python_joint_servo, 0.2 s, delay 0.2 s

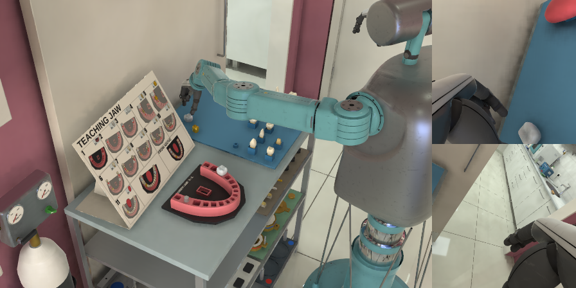R joints 67 74 -28 137 73 -104 61, 401 -330 271, 0 0 -100, 98 -20 0, 96, tips 15 -12 123, 21 106 124, 4 106 125. L joints 91 24 -99 50 69 -46 22, 713 244 66, 3 19 -98, -98 21 1, 29, tips 15 -16 124, 15 -77 125, 7 -44 74. Torso joints 305. Base. Camera -495 1203 1133, 58 -52 -63, -67 -75 1
right.servo_j([1.176, 1.291, -0.493, 2.384, 1.272, -1.807, 1.065])
right.gripper.move(0.096)
right.move_thumb(0.015, -0.012, 0.123)
right.move_index(0.021, 0.106, 0.124)
right.move_middle(0.004, 0.106, 0.125)
left.servo_j([1.594, 0.425, -1.730, 0.879, 1.209, -0.794, 0.386])
left.gripper.move(0.029)
left.move_thumb(0.015, -0.016, 0.124)
left.move_index(0.015, -0.077, 0.125)
left.move_middle(0.007, -0.044, 0.074)
torso.move(0.305)
base.move(0.000, 0.000, 0.000)

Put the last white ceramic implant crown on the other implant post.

right.servo_j([1.177, 1.291, -0.492, 2.383, 1.274, -1.807, 1.065])
left.servo_j([1.591, 0.412, -1.781, 0.862, 1.213, -0.755, 0.417])
left.gripper.move(0.028)
left.move_thumb(0.015, -0.018, 0.124)
